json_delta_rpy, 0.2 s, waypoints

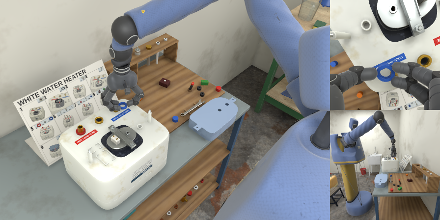R 725 2 245, 0 0 -100, 43 90 0, 26, tips 0 -26 158, 15 22 159, -15 23 160. Base. Camera -12 527 1113, 50 -52 -70, -67 -74 7

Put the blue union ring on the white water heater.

{"arm": {"position": {"x": 23.9, "y": 7.7, "z": 5.5}, "rotation": {"roll": 0.0, "pitch": 0.1, "yaw": -8.0}, "grip": 0.07, "thumb": {"thumb_x": 0.0, "thumb_y": 3.3, "thumb_z": -1.4}, "index": {"index_x": 0.0, "index_y": -2.0, "index_z": -0.7}, "middle": {"middle_x": 0.0, "middle_y": -3.4, "middle_z": -0.6}}}
